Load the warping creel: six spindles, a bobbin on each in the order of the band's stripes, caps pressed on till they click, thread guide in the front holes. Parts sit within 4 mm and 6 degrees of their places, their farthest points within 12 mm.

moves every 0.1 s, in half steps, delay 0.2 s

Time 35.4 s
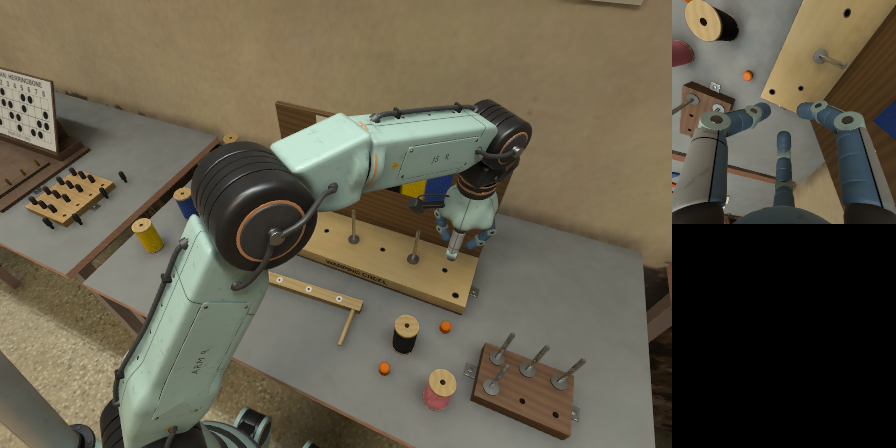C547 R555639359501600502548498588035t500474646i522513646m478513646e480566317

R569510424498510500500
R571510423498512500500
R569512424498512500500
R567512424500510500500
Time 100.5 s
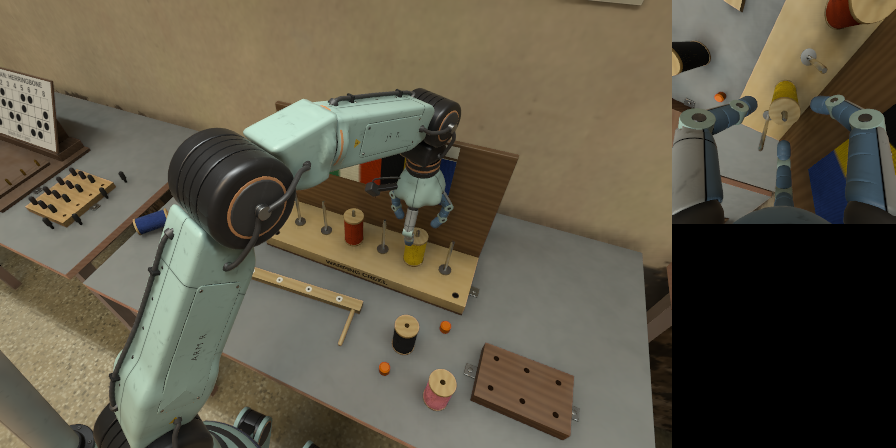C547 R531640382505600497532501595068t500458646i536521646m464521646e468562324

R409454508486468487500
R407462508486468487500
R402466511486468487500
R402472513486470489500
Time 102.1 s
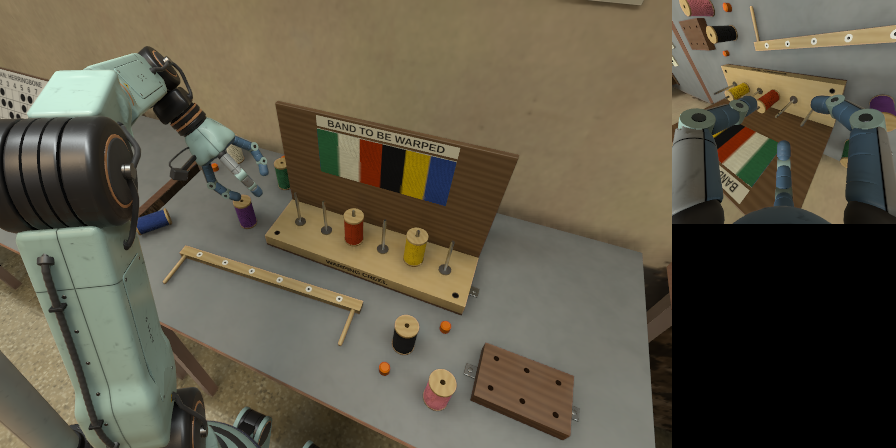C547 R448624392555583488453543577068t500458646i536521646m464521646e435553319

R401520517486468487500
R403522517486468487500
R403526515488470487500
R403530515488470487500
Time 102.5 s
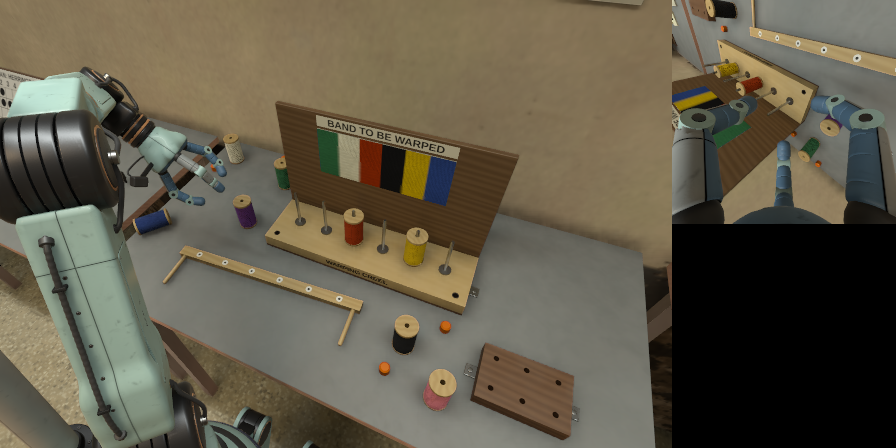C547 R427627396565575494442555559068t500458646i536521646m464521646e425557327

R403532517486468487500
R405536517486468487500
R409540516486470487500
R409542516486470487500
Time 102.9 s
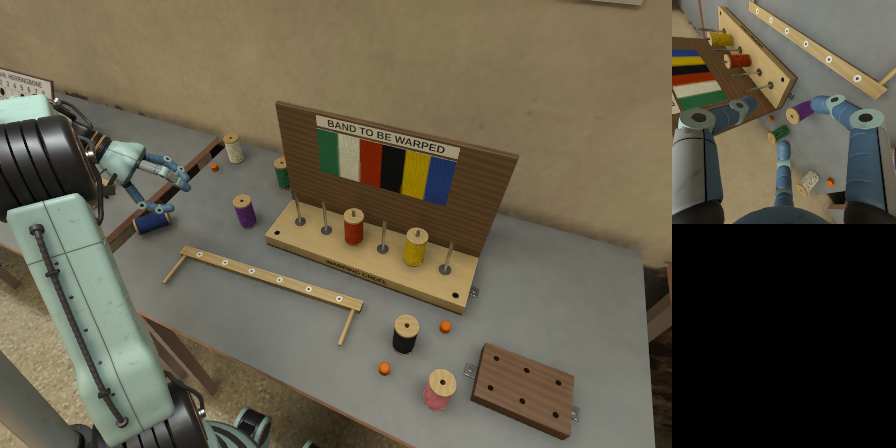C547 R406634400573568503436567539068t500458646i536521646m464521646e411564334

R411544517488468489500
R413546517488468487500
R415550515488468487500
R417554516486468487500
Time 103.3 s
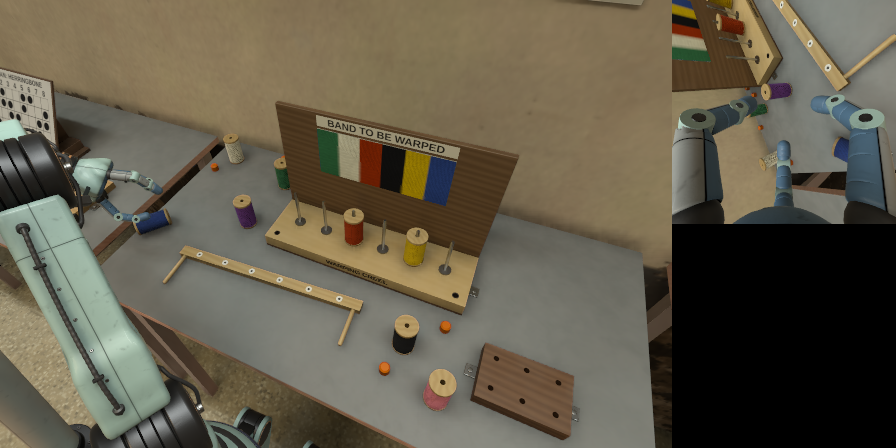C547 R386643404578561514437576517068t500458646i536521646m464521646e396575340

R419558516486468487500
R423560515488470487500
R425566515488468487500
R433568517488468487500
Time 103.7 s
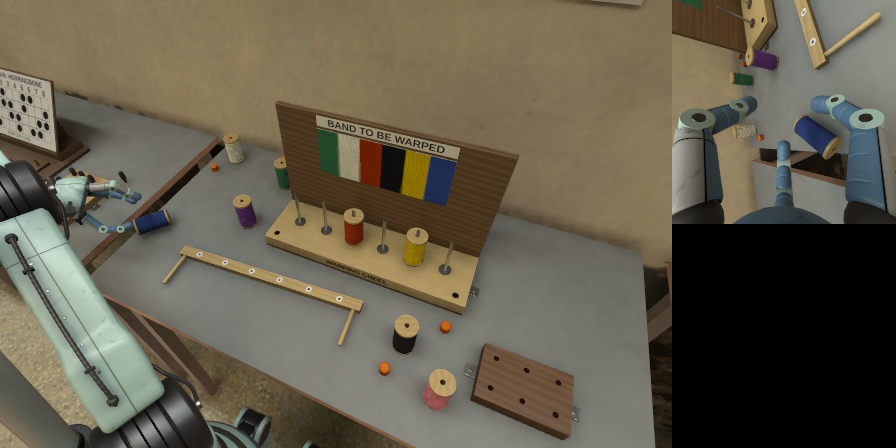C547 R368655408579556526444582495068t500458646i536521646m464521646e382589342

R450564516490474490500
R467554514491480492500
R484530507495488497500
R496510501
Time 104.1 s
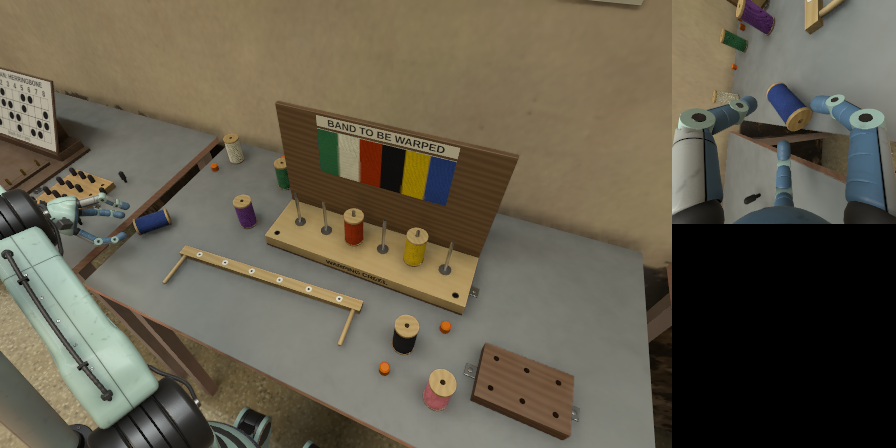C547 R357669412577551537453586478068t500458646i536521646m464521646e372601343

hold
hold
R511508508
R523518515
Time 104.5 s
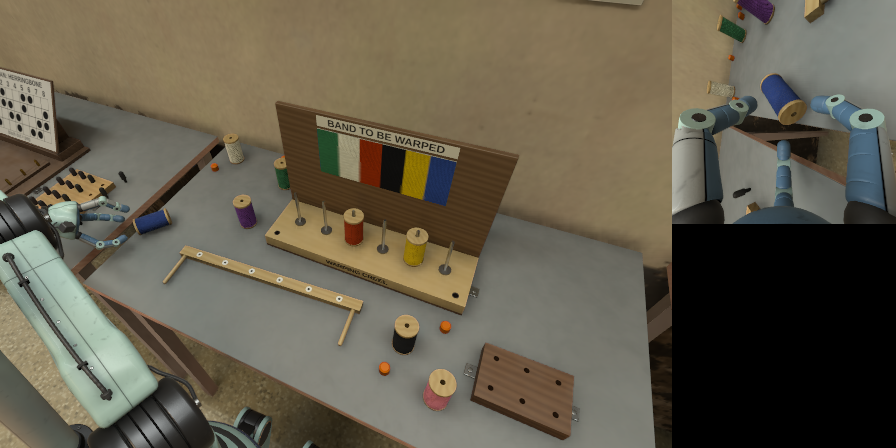C547 R356670412577552538454586476068t500458646i536521646m464521646e372602343

R531522519
R531522519
R528520514500498500500
R522516511
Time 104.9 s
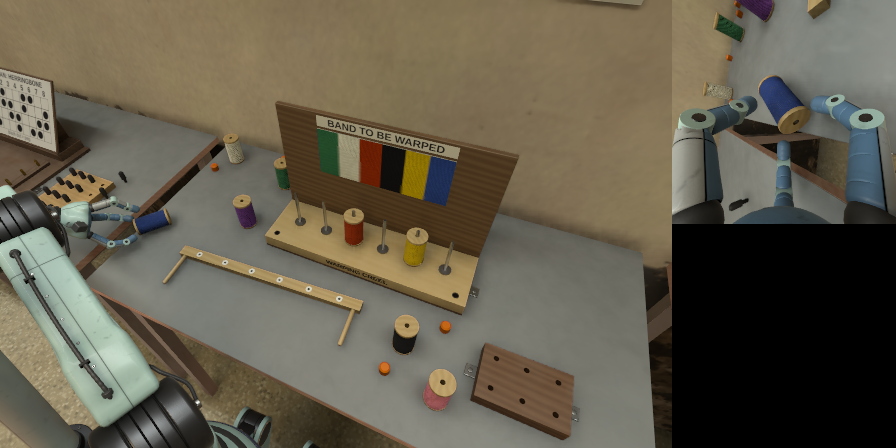C547 R362674416577552538454586476068t500458646i536521646m464521646e375602345

R513508505
hold
hold
hold
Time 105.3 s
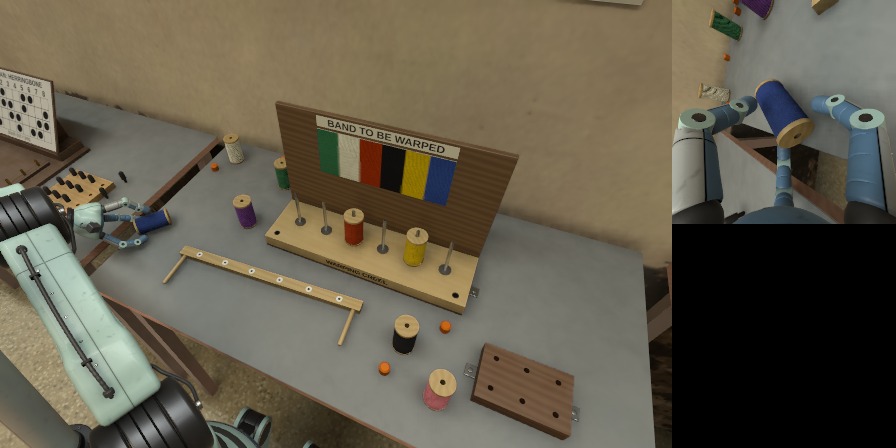C547 R365676417576552539454586476068t500458646i536521646m464521646e376601346

Rt500505500i496498500m504498500
hold
Rt500505500i496498500
Rt500505500i496498500m504498500
Rt500505500i496498500m504498500
Rt500505500i496498500m504498500
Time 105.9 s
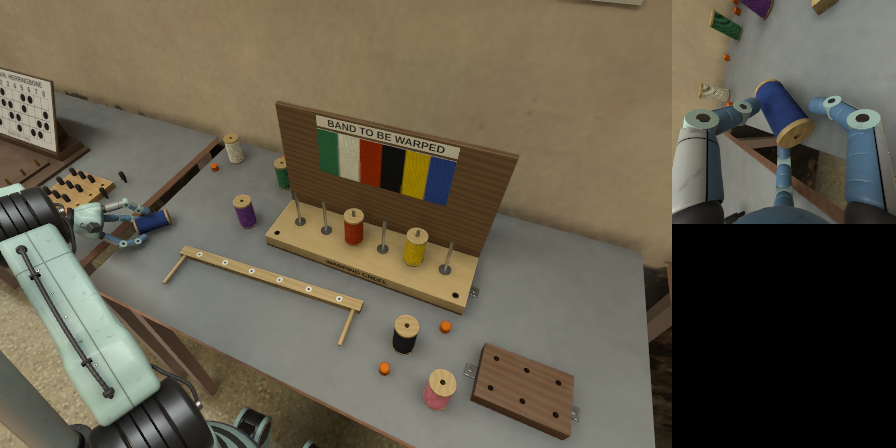C547 R365676417576552539454586476058t500464646i532519646m467519646e376601346

Rt500505500i496498500m504498500
Rt500505500i496498500m504498500
Rt500505500i501500500m499500500
Rt500505500i501500500m499500500
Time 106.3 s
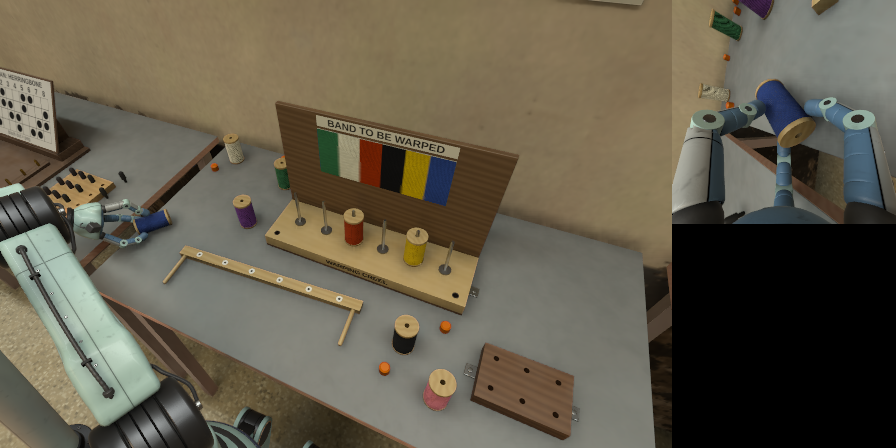C547 R365676417576552539454586476049t500470646i529517647m471517646e376601346

Rt500505500
Rt500505500
Rt500505500
Rt500502499i497498499m503499499
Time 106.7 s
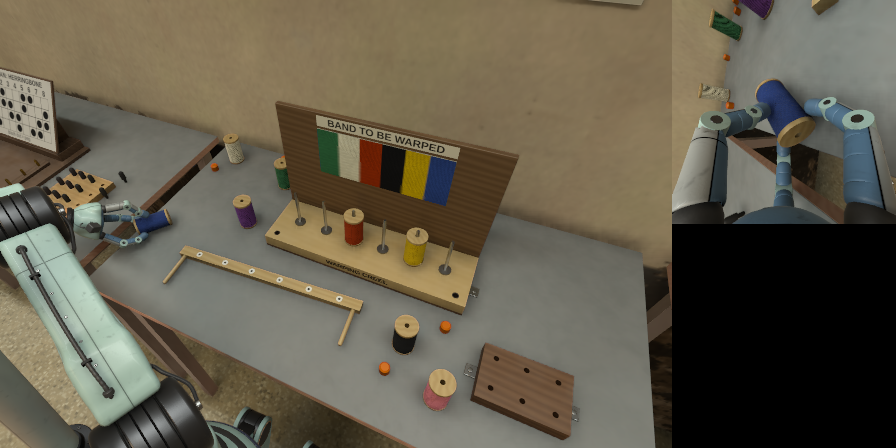C547 R365676417576552539454586476046t500476646i530517647m470517647e376601346

R500502502t500505498i492496498m508496498
hold
Rt500506498i492496498m508496498
Rt500507498i491496498m509496498
R500502500t500508497i490495497m510495497
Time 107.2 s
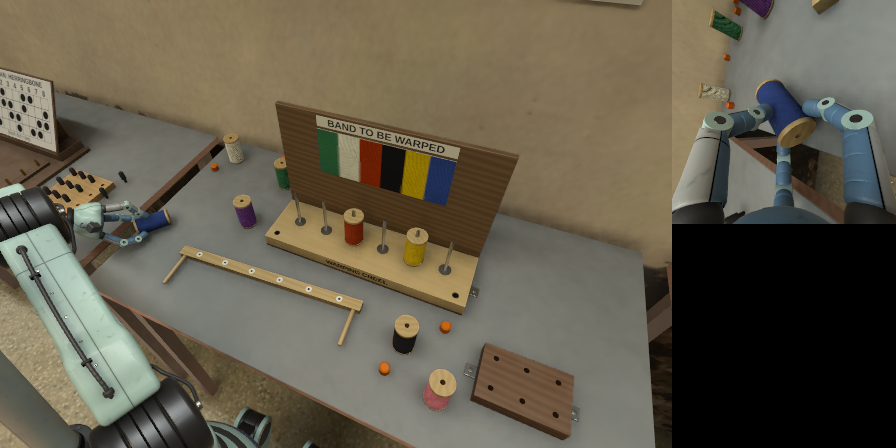C547 R365676417576552539454586476040t500478646i528514646m472514646e376602346

Rt500508497i489495497m511494497
Rt500509496i488494496m512494496
Rt500510496i487494496m513494496
R500504500t500511495i486493495m514494495
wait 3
Rt500505501i498501501m501501501
hold
hold
Rt500507499i497499499m503500499
Rt500509498m503499499
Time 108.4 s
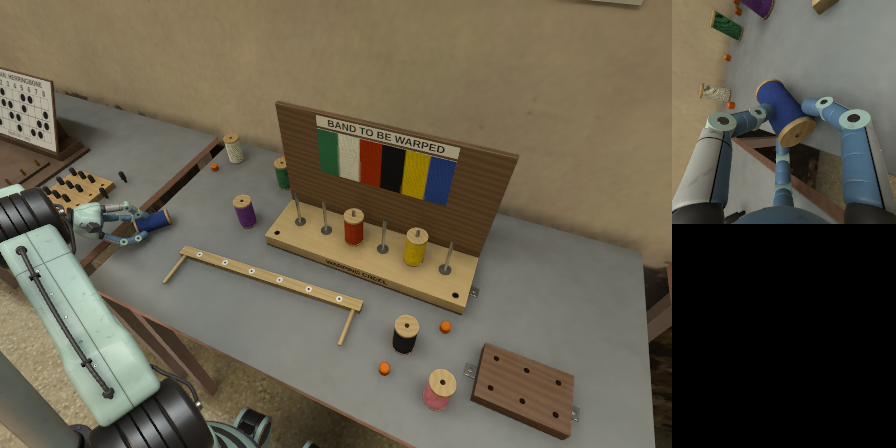C547 R365676417577551539454586477041t500480647i529514647m471515647e376602346

Rt500510496i497499499
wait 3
Rt500501499i498499499m502499499
Rt500501500i499500500m501500500
Rt500499500i501501500m499501500
Rt500498500i503502500m497502500
Rt500496500i505503500m495503500
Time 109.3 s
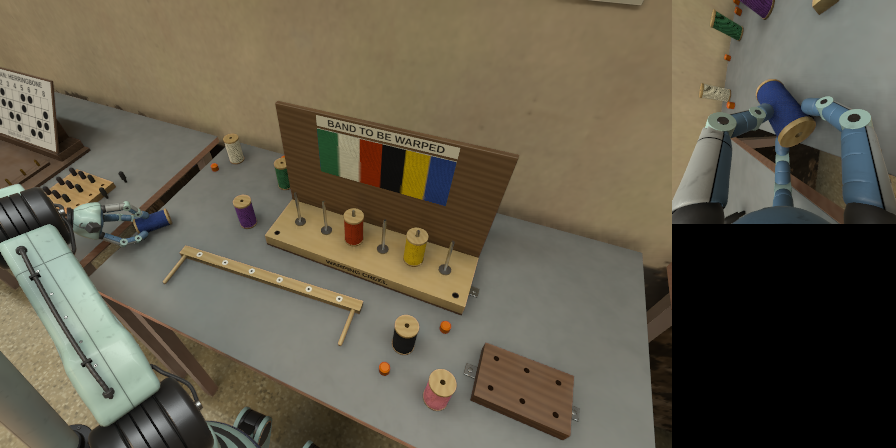C547 R365676417577551539454586476043t500477648i529514647m470514647e376602346

Rt500485499i508506500m492506500
Rt500484498i503504500m497504500
Rt500488498i498501500m502501500
Rt500498500
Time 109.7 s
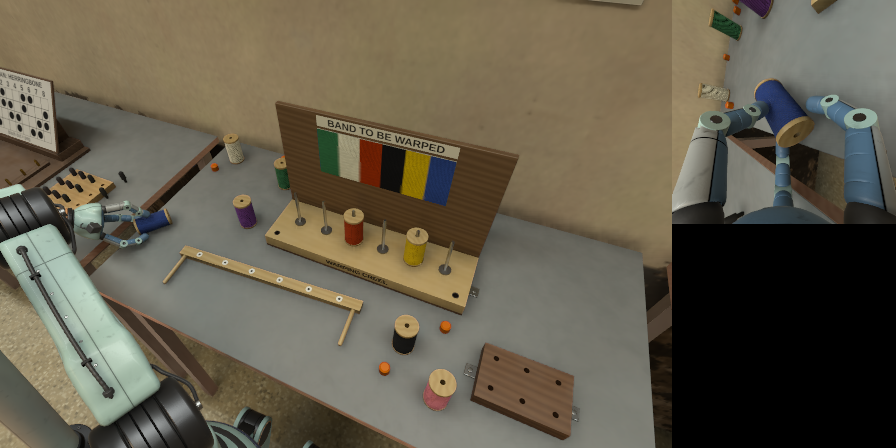C547 R365677417576552539454586476061t500465647i535519647m464519647e376602347

Rt500503501m504498500
hold
Rt500502500
R500502500
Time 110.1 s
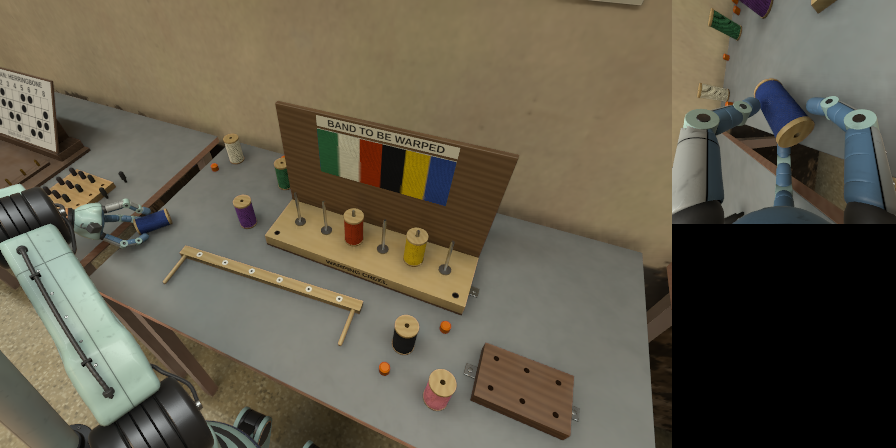C547 R365677417576552539454586476057t500463647i532518647m469518647e376602347

R500504500
R500504500
hold
hold
Rt500508500i495497500m505497500
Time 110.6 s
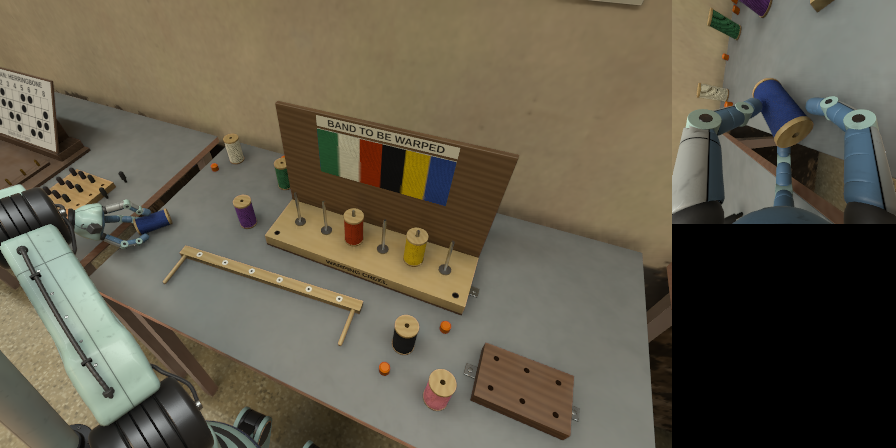C547 R365677417576552539454586476056t500464647i532518647m469518647e376602347

Ri496498501m504498501
Ri496498501m504498501
Ri495498500m505498500
Rt500502499i494497499m505497499
R500502500t500503498i493496498m506497499
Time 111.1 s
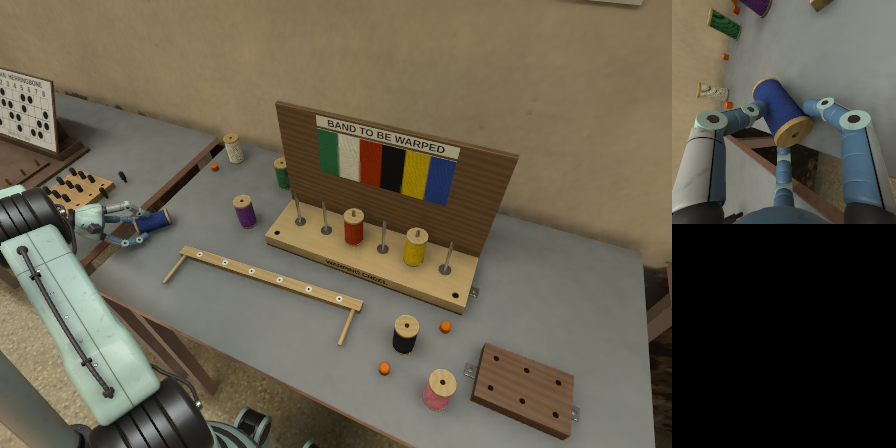C547 R365677417576552539454586476046t500471647i528516648m473516648e376602347

Rt500504498
Rt500505498
Rt500506499
Rt500506500i494498499
hold
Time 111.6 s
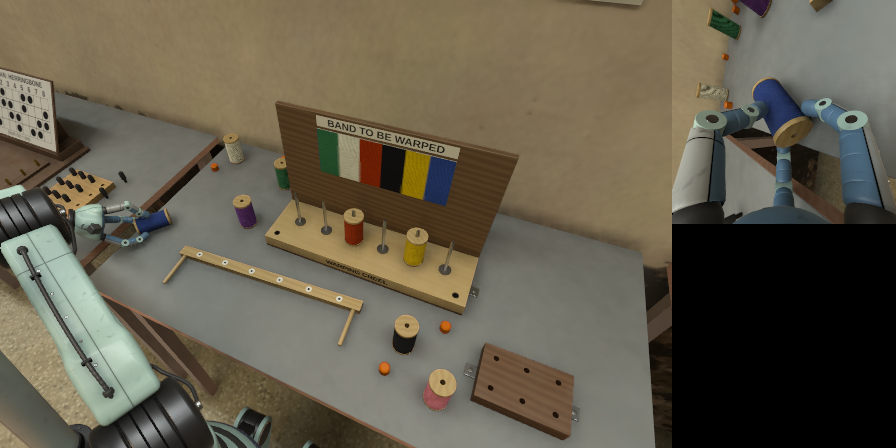C547 R365677417576552539454586476044t500472647i527515648m473515648e376602347

hold
R511482496t500500499
R522462490t500499499
R538454483
R545460479t500498499
R545464479
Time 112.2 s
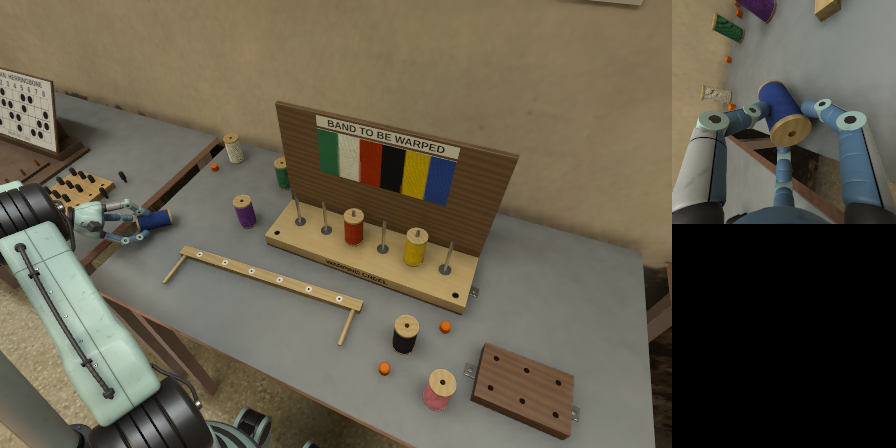C547 R368672416576552539454586476042t500471646i525515648m474515648e380594345

R538470483t500501499
R522482490
hold
R500498500
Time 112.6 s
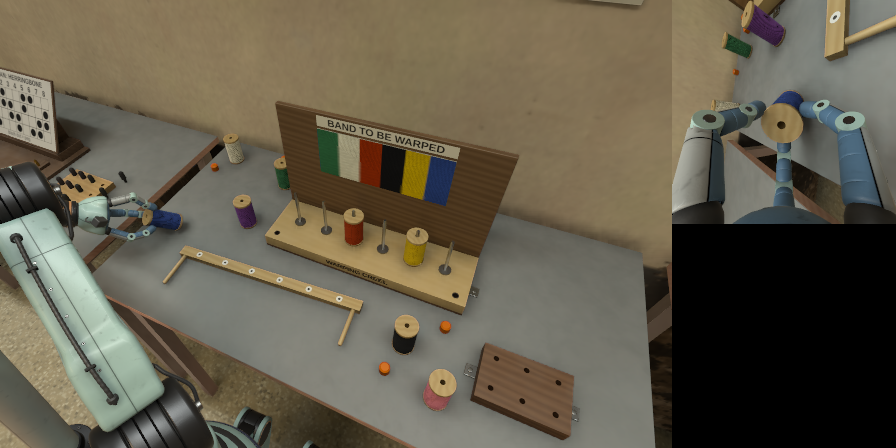C547 R377665412576552539454585476043t500469646i524515648m475515648e386585343

hold
R502498500500502502500
R505496505498508510500
R510492510494514519500
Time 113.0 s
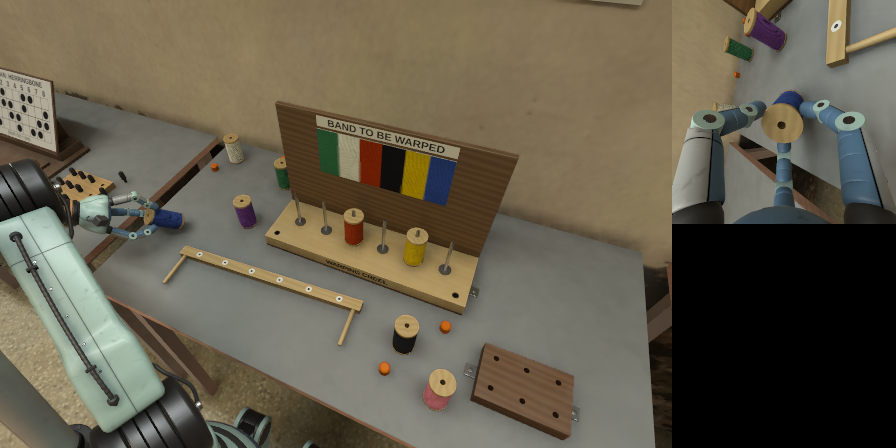C547 R378665412576552538453585476043t500469646i524515648m475515648e386585343

R516492511491516525500
R518492512490514527500
R518492512493514525500
R518494510493516525500
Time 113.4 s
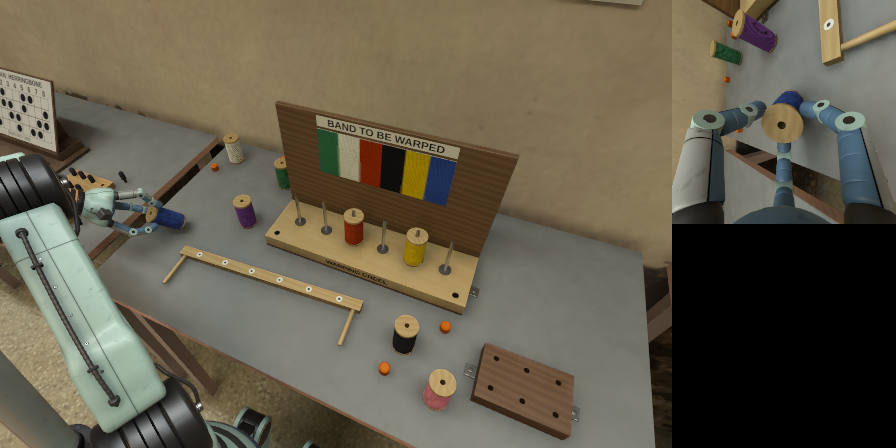C547 R380664413571564529440577477043t500469646i524515648m475515648e392582344

R520496510491516525500
R522496513490516527500
R522496511490516527500
R522496511493516525500
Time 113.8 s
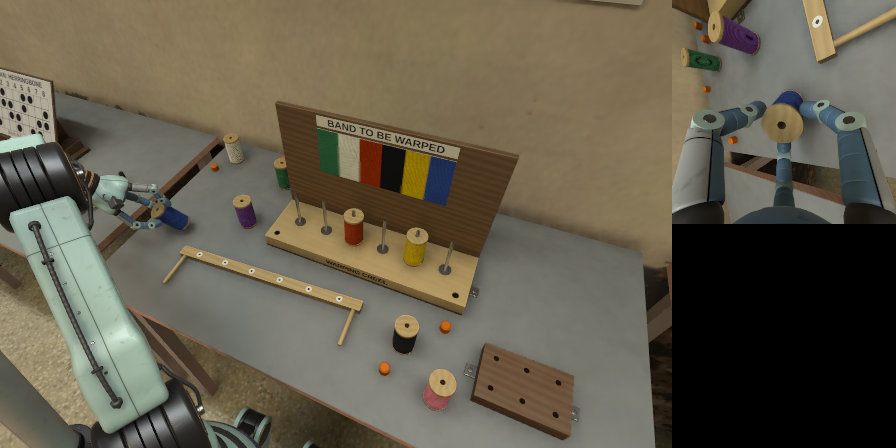C547 R385663415558580515422560482043t500469646i524515648m475515648e399579346

R522498511493516525500
R523500509491516525500
R525502509490516527500
R525502509492516527500
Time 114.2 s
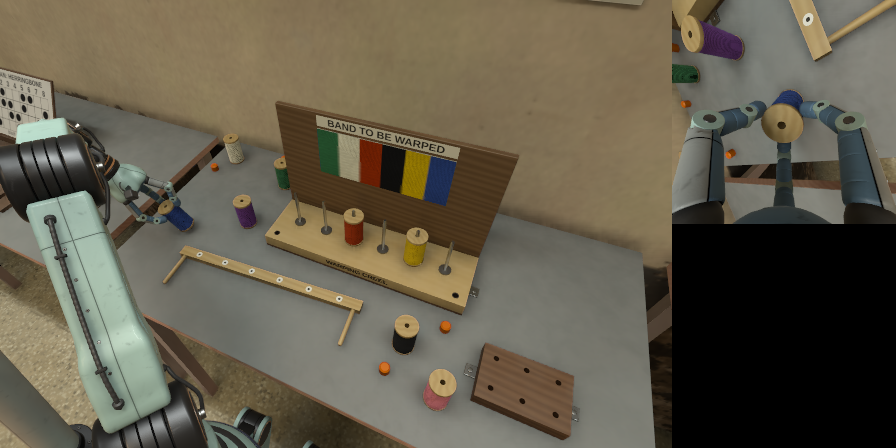C547 R388663417545589505412546488043t500469646i524515648m475515648e406577347

R525502507491516525500
R523504507491514523500
R515502505495508515500
hold
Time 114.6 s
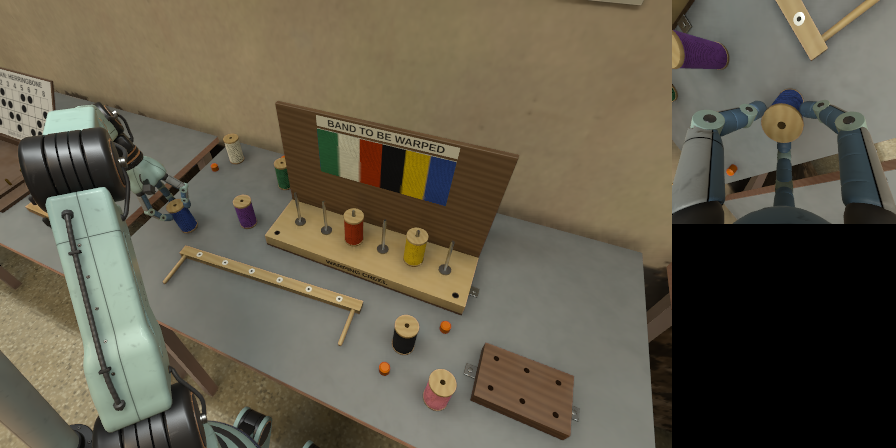C547 R393664418527596495404527496043t500469646i524515648m475515648e414576349

hold
hold
Rt500504501
Rt500504502
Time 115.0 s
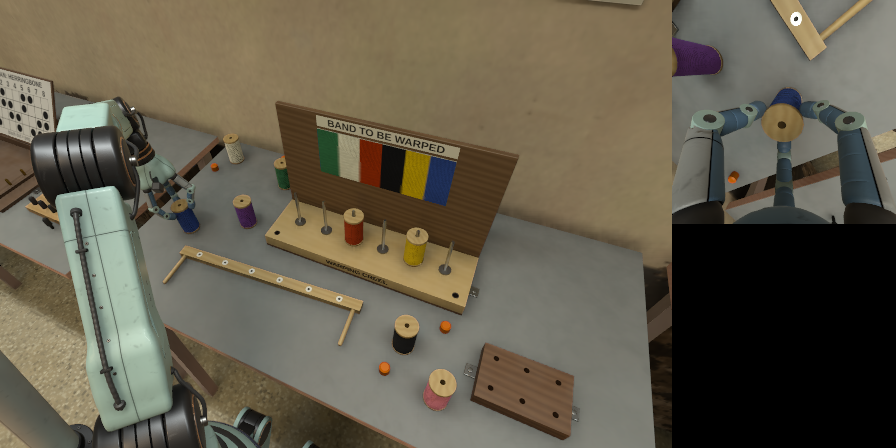C547 R394664419523597493403523498043t500469646i524515648m475515648e415576349

hold
hold
hold
hold
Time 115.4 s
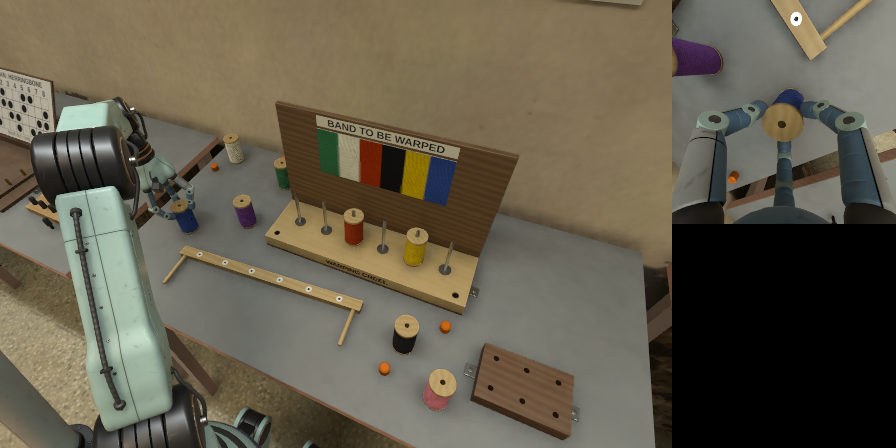C547 R394664419523597493403523498042t500470648i524515648m475515648e415576349

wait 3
R500502500t500502500i498499500m502499500
R500504500t500500499i499500500m501500500
Rt500498500i502501500m498501500
R500502500502502502500t500495500i504502500m496502500
R502500498506508511500t500490499i509505499m491505499
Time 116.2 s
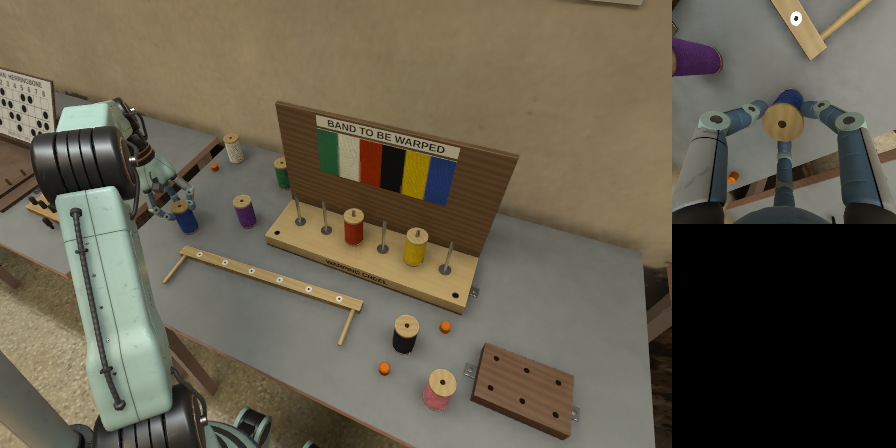C547 R394665419523597493403523498045t500469648i525516648m474516648e415576349

R505500495509514524500t500493499i507503499m494503499
R507500493510516531500t500497499i504501499
R507500495510514529500t500501499m500500499
R503500496507508518500t500502499
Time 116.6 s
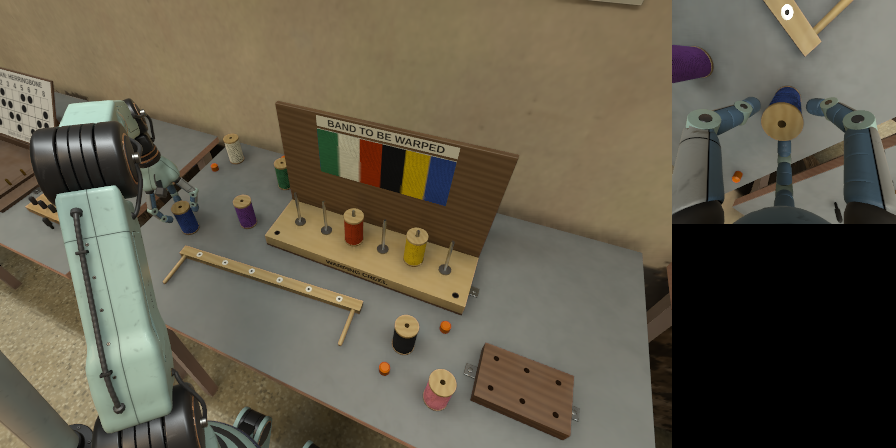C547 R395665418508600497401508507059t500461648i532519647m468519647e420571346

hold
hold
Ri499500500
Rt500505500i495497500m504497500
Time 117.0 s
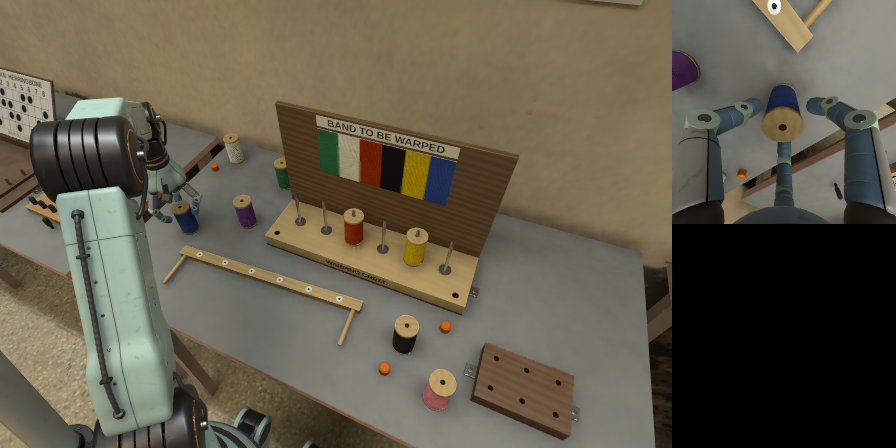C547 R395665418500600500401500511057t500463647i532518647m469519647e423569343

R502500500
R502500502t500505500i495497499m504497500
R502500502t500505500i495497499m504497500
Rt500505500i495497500m504498500
Rt500505500m504498500
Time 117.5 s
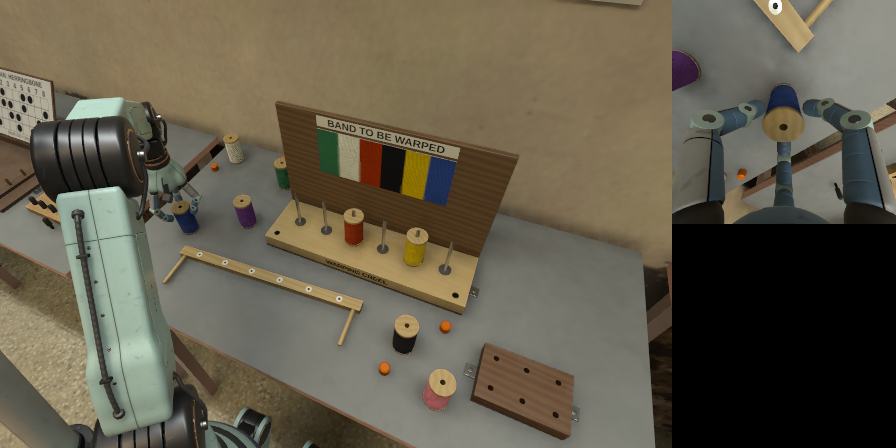C547 R395665418500600500401500511047t500469647i527516647m473516647e423569344

Rt500501500i499500500m501500500
Rt500504498i494497497m506496497
Rt500508497i489493495m512493495
Rt500511496i486492494m515492494
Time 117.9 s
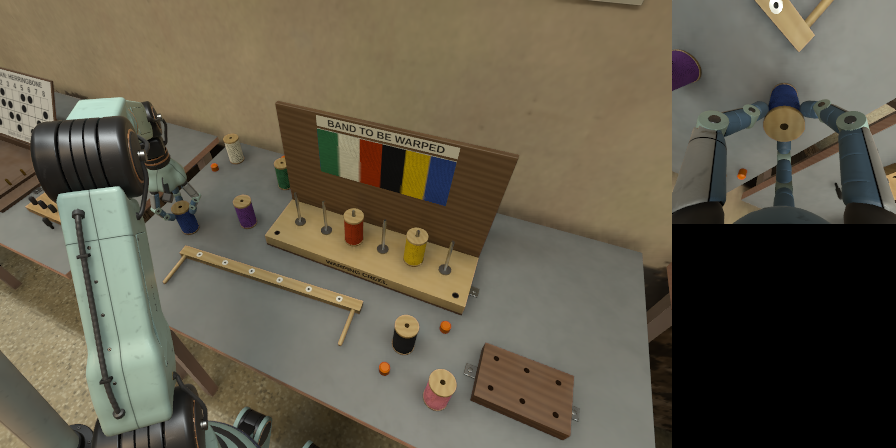C547 R395665418500600500401500511042t500471647i525515647m474515647e423569344

hold
R504496499m513493495
R520482494
R541468488
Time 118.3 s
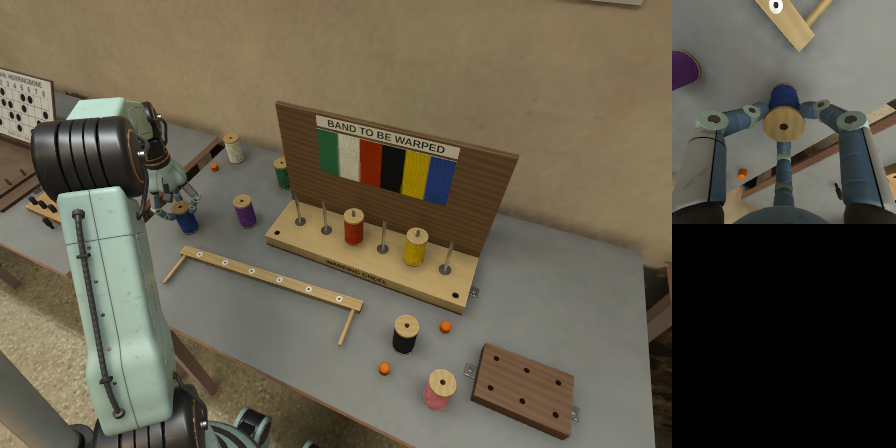C547 R395665418500600500401500511040t500472646i524514646m476514646e423569344

R568462479
R588464471
R597466465
R597466463
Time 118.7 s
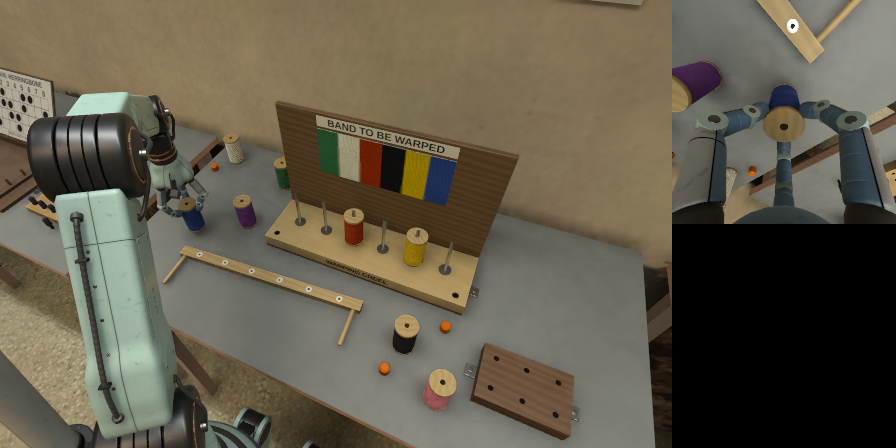C547 R406659414500600501401500511040t500472646i524514646m475514646e430563336

R595466462
R596466460
R596464458498498500500
R594464460498496500500
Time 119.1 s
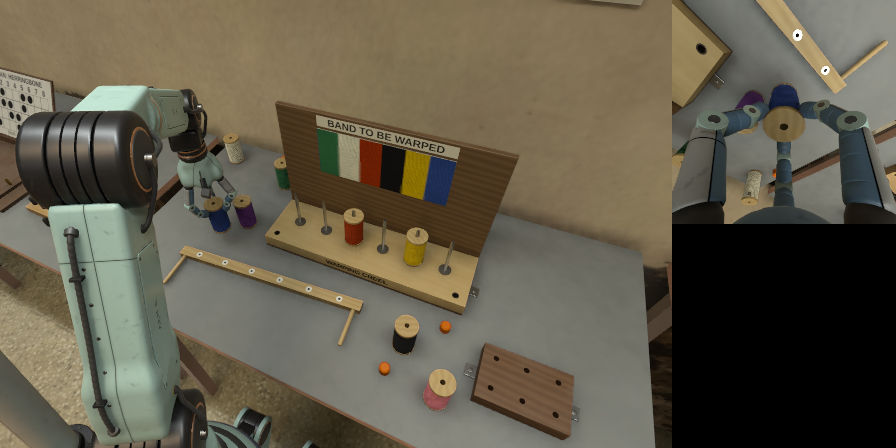C547 R430651405500600501401500511040t500472646i524514646m475514646e438556325

R593466462
R596466460500496498500
R596464460500494498500
R594466460498494500500
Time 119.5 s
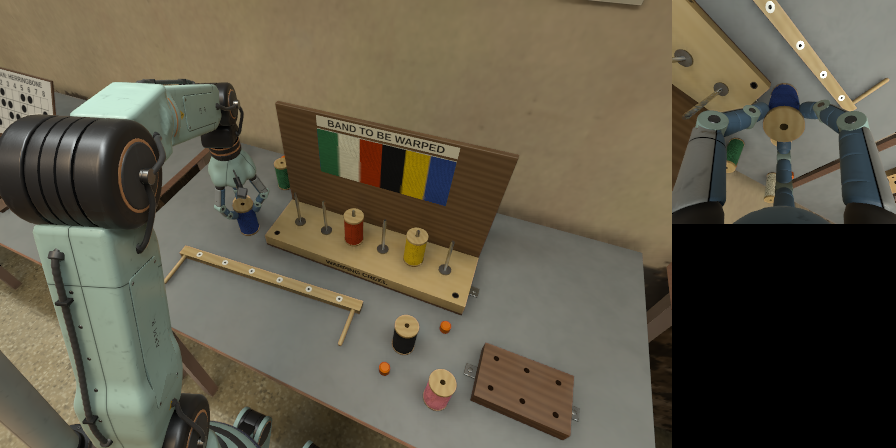C547 R450643396500600501400499508040t500472646i524514646m475514646e443552315

R596466460498496500500
R595468464500496498500
R597470467500494498500
R601470467498494498500
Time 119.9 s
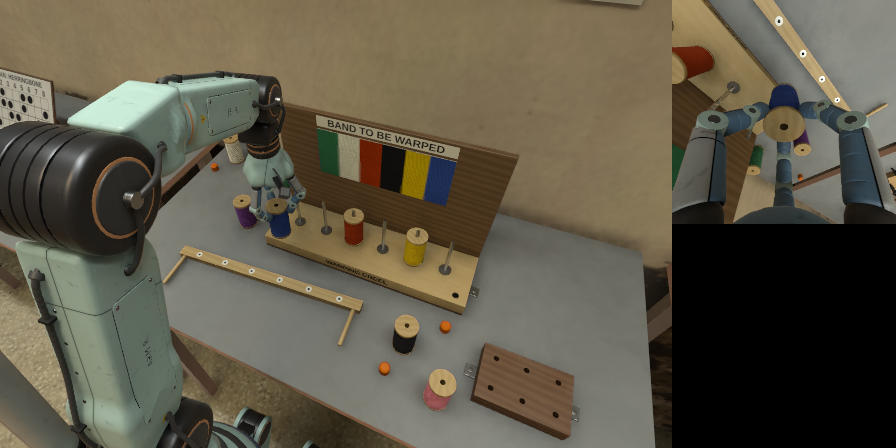C547 R468637388499600500400499505040t500472646i524514646m475514646e444550309

R602470472498496498500
R603472474498496500500
R603476476500496500500
R602480480500494498500
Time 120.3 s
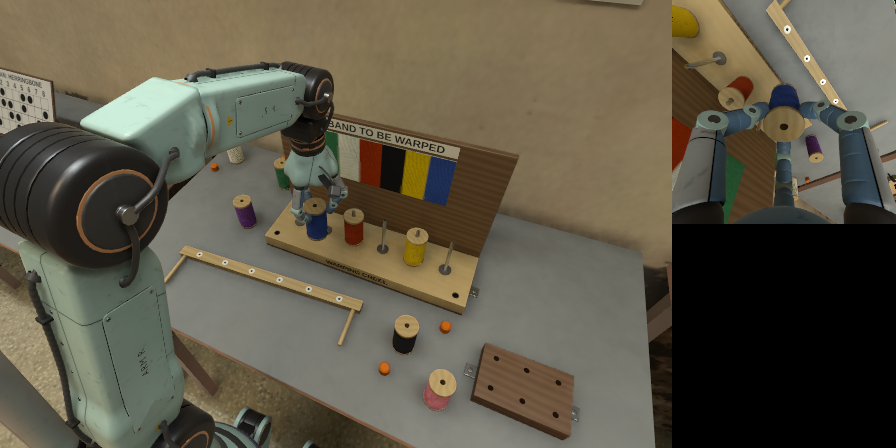C547 R490630381500600500400500501040t500472646i524514646m475514646e448550309

R608480483
R609482487498496498500
R608488491500494498500
R607492495500494498500
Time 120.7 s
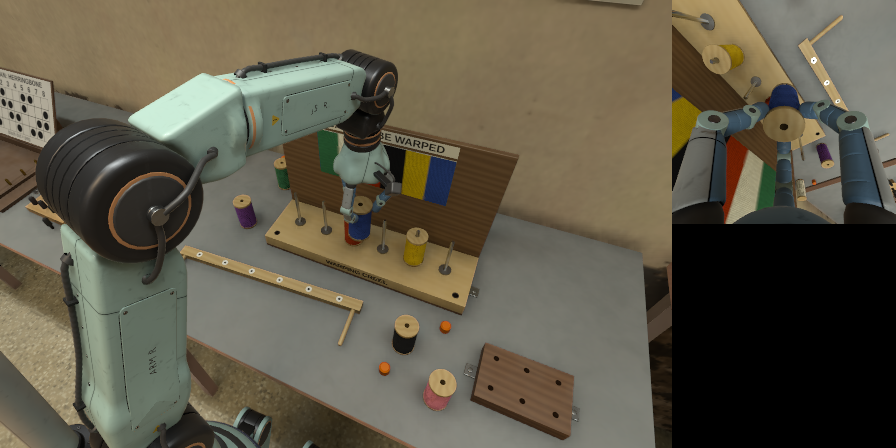C547 R513625377500600500400500497040t500472646i524514646m475514646e457554315

R607496497500496500500
R604502501500496500500
R585512505500496498500
R560516506
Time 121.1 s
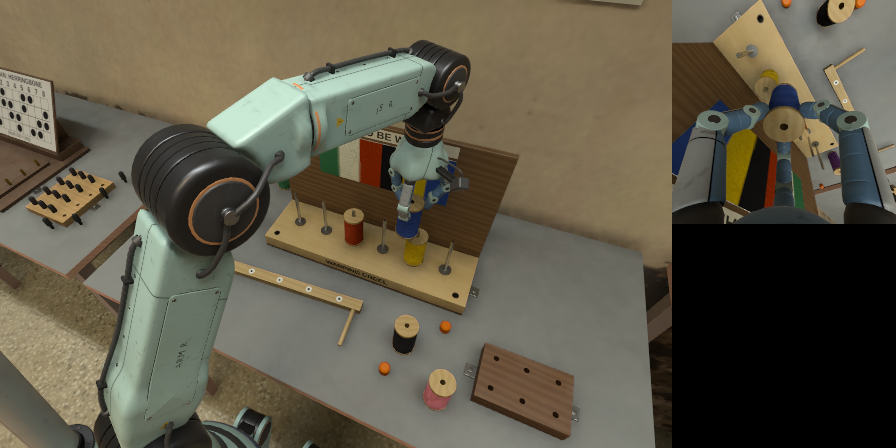C547 R539624376499600500400499493040t500472646i524514646m475514646e472563322

R530512504
R510504500
hold
hold
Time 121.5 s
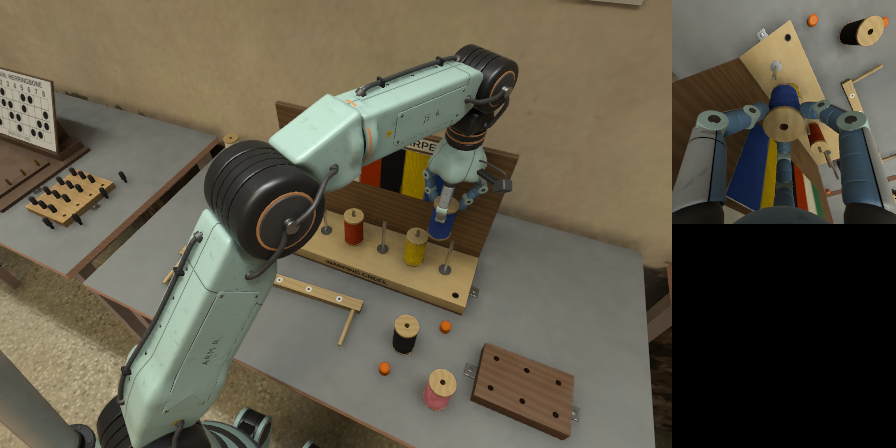C547 R547626377500600500400500492040t500472646i524514646m475514646e479569325

R515502495501500496500
R529506488501498494500
R530506484
R521506488500500498500
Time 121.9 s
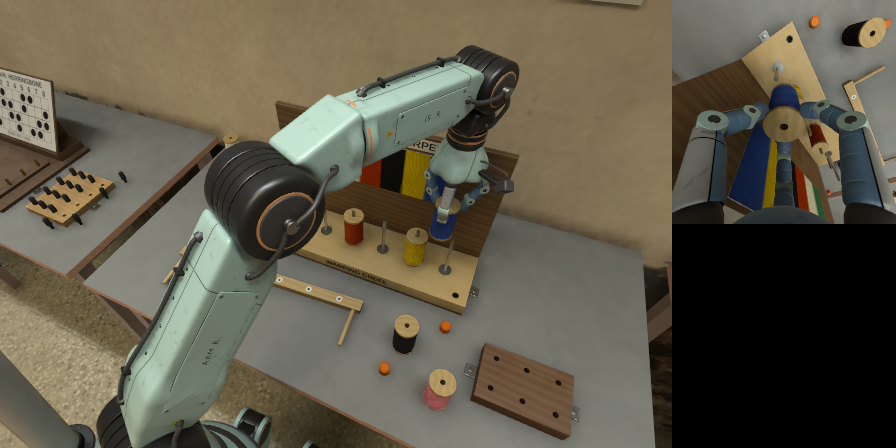C547 R550626376502600501400502491040t500472646i524514646m475514646e480569324

R511508494
R502508498
R500510500
R500510500
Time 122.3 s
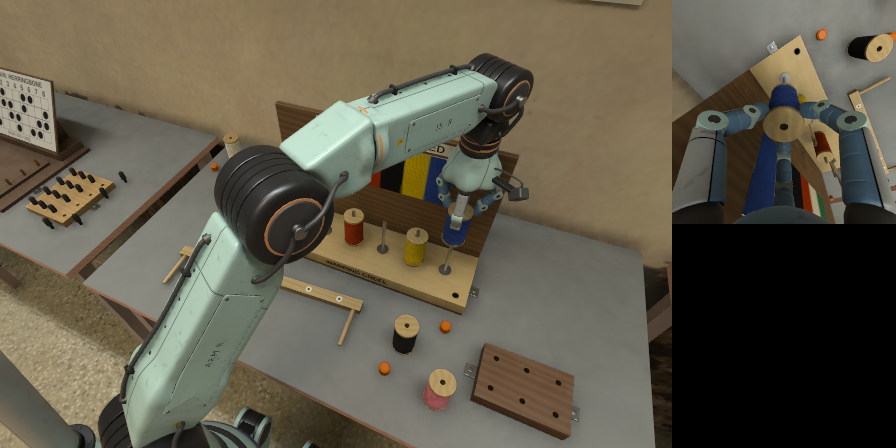C547 R553629374503600501400503491040t500472646i524514646m475514646e481570324

R500512500
R500514500
hold
hold
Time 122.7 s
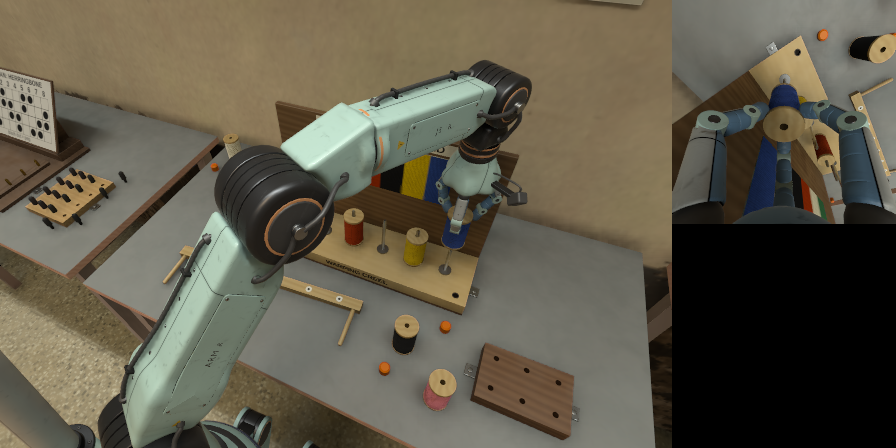C547 R554631374503600501400503491040t500472646i524514646m475514646e481570324

hold
R500532500
R500564500
R500582500
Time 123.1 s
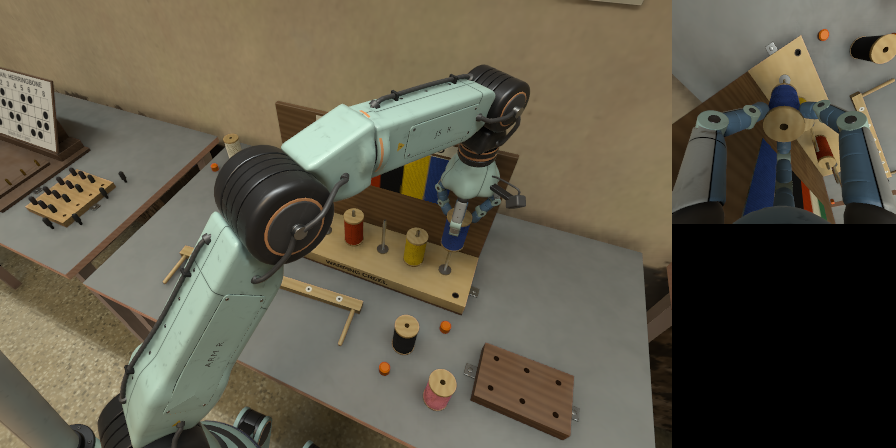C547 R554632374503600501400503491040t500472646i524514646m475514646e481570324

R502584500
R502572500
R500554500
R500528500
